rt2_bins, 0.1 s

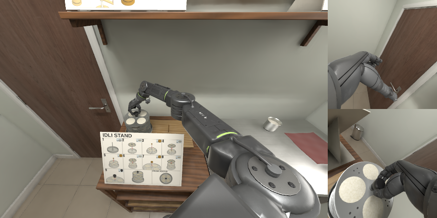R 678 -208 1110, 0 0 -100, 41 91 0, 27, tips 12 16 105, 20 57 106, 5 56 106, -8 34 55, -18 33 50. L 497 149 1523, 73 -56 -39, -62 -78 -3, 81, tips 13 10 103, 18 -89 104, 3 -89 105, -11 -90 102, -24 -88 86. Base. Head -35 40. Camera 124 -49 1608, 62 -44 -65, -58 -82 0

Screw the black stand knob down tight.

0 128 128 128 128 128 128 221 129 134 126 128 125 127 128 125 127 128 128 126 128 128 127 128 128 128 128 128 128 0 128 128 128 128 128 128 128 128 128 128 128 128 128 128 128 128 128 128 128 128
